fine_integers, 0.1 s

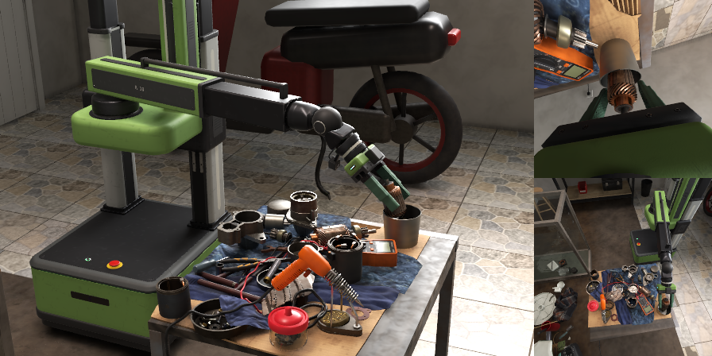R 253 932 654, 8 75 -66, -99 11 0, 63. Camera 1964 1340 1435, -85 -37 -38, -40 92 -2
25265,93189,65444,-16133,17898,7262,6302

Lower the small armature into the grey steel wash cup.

25264,93211,65264,-16178,17929,7193,7629
